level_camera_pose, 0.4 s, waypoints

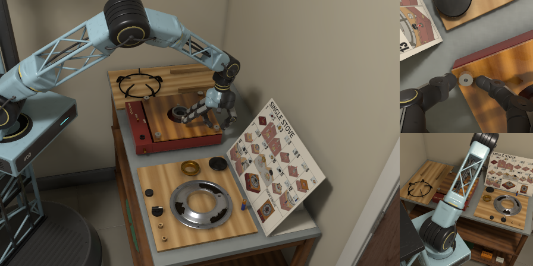R 159 1141 1377, -1 100 0, -99 -1 16, 30, tips 0 -28 176, 30 125 157, 0 25 178, -30 124 157. Base. Camera 1247, 5 65 75, 100 -8 0
R540785594499600500401499516030t500500500i500500500m500500500r500500500 B500500500

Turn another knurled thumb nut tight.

R540786594499600500401499516006t500505500m500494500
